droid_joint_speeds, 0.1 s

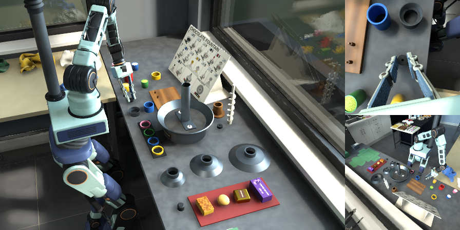R joints -55 51 8 104 -34 48 -20, 297 305 789, 13 -41 -90, -95 -31 0, 25. Torso joints 372. Base. Camera -76 -1336 1971, 28 74 -62, 94 -35 0

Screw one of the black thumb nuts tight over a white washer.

[0.09, -0.25, 0.01, 0.20, -0.04, 0.00, -0.13, 1.00, 0.001, 0.000, 0.000, 0.00]
